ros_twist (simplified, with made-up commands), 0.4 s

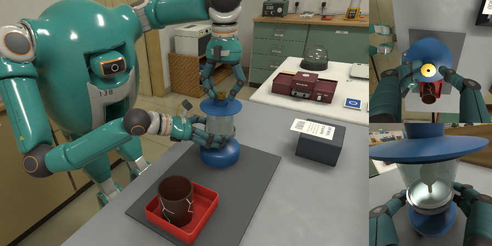R 538 59 102, 53 78 -33, 82 -57 -1, 82, tips 0 -52 145, 12 50 146, -12 45 146. L 547 68 221, 0 0 -100, 99 14 0, 32, tips 0 25 146, 12 -24 147, -12 -25 147. Base. Camera 867 -438 500, -58 63 -53, 76 65 -5

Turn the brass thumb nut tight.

right_twist: {linear: {x: 0.000, y: 0.000, z: 0.000}, angular: {x: 0.00, y: 0.00, z: 0.00}}
right_gripper: {position: 0.067}
right_thumb: {thumb_x: 0.000, thumb_y: 0.000, thumb_z: 0.000}
right_index: {index_x: 0.000, index_y: 0.000, index_z: 0.000}
right_middle: {middle_x: 0.000, middle_y: 0.000, middle_z: 0.000}
left_twist: {linear: {x: -0.003, y: 0.003, z: 0.001}, angular: {x: 0.00, y: 0.00, z: 1.93}}
left_gripper: {position: 0.032}
left_thumb: {thumb_x: 0.000, thumb_y: 0.000, thumb_z: 0.000}
left_index: {index_x: 0.000, index_y: 0.000, index_z: 0.000}
left_middle: {middle_x: 0.000, middle_y: 0.000, middle_z: 0.000}
cmd_vel: {linear: {x: 0.000, y: 0.000}, angular: {z: 0.000}}
